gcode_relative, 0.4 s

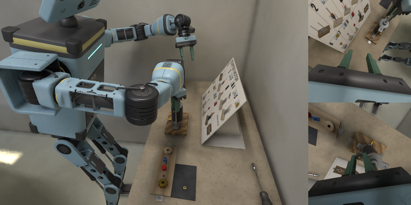R 452 -11 149, 0 0 -100, -52 86 0, 22. L 528 278 270, 12 -50 -86, -97 -22 0, 43. Base. Camera 455 -745 695, -11 81 -57, 99 8 -9

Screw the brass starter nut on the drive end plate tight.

T1 G91 G1 X0.0 Y0.0 Z0.0 A0.0 B0.0 C-0.3 S0.0
